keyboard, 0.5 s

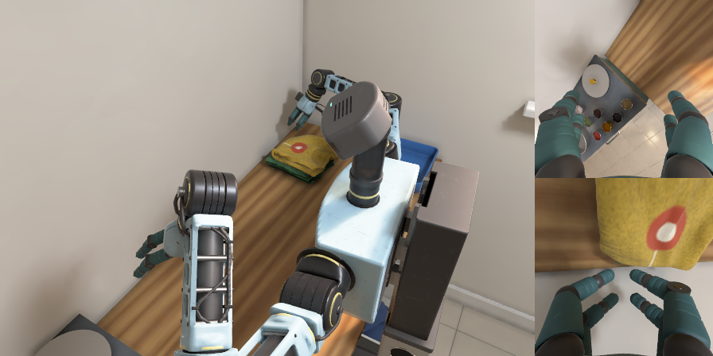R 74 871 1396, -46 89 5, -43 -17 -89, 19, tips 18 -19 129, 19 15 128, -19 16 128, -19 -15 128. L -185 586 478, -39 91 16, 92 37 16, 112, tips 19 66 131, 19 -66 131, -19 -66 131, -19 67 131. Base. Camera 987, -3 63 77, 100 4 0

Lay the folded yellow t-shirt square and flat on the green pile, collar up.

R> a32 r1 s28 i2 e1 l3 x11 thumb 0 6 0 index 0 -7 0 middle 0 -6 0 ring 0 7 0
